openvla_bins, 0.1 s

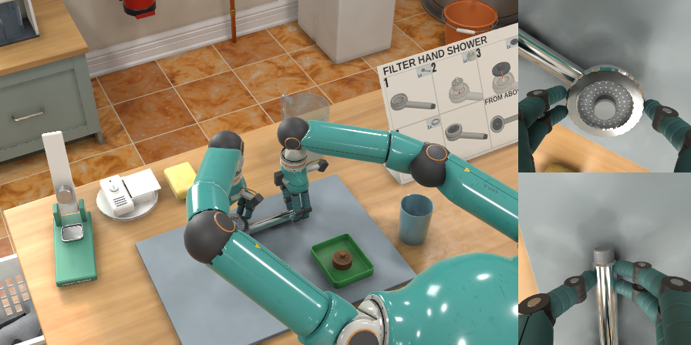R 81 88 1836, 3 73 68, 42 61 -67, 17, tips 0 -17 145, 12 17 145, -12 17 146. L -62 119 1774, 3 73 69, -56 58 -59, 81, tips 0 50 145, 12 -48 147, -12 -48 146. Base. Camera 1351, -2 -73 -68

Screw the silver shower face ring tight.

128 128 128 128 128 128 5 128 128 128 128 128 128 128 128 128 128 128 128 128 132 131 159 128 128 128 128 129 128 128 129 128 128 128 128
